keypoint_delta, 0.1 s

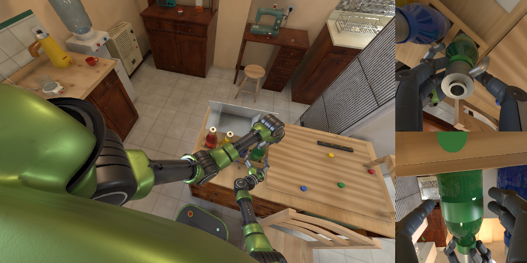R 356 860 354, 30 19 93, -95 0 31, 80, tips 0 -49 145, 12 47 146, -12 48 146. L 367 756 381, -5 100 0, 96 5 27, 32, tips 0 24 144, 12 -25 146, -12 -24 147. Base. Camera 965, 0 85 53, 100 0 0

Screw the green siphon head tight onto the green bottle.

R500500500504500499496500502t500499500i500500500m500501500 L500502501485499497516500501t500473489i500524492m500524492 B500500500
